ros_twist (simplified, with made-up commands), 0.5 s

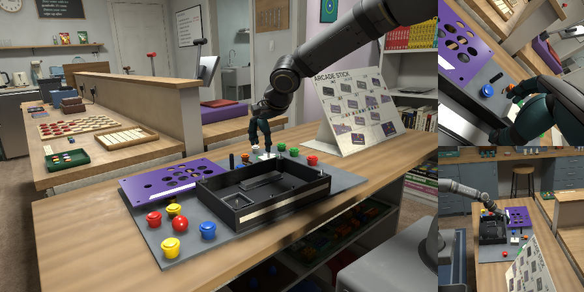R 506 69 121, 1 -5 -100, 99 -15 2, 55, tips 12 7 104, 20 74 106, 5 76 106. Base. Camera -52 514 358, 83 -47 -31, -51 -86 -6

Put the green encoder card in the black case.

twist: {linear: {x: 0.123, y: -0.130, z: -0.005}, angular: {x: 0.05, y: -0.01, z: -0.48}}
gripper: {position: 0.027}
thumb: {thumb_x: 0.000, thumb_y: 0.015, thumb_z: 0.000}
index: {index_x: 0.000, index_y: -0.022, index_z: 0.000}
middle: {middle_x: 0.000, middle_y: -0.022, middle_z: 0.000}
cmd_vel: {linear: {x: 0.000, y: 0.000}, angular: {z: 0.000}}
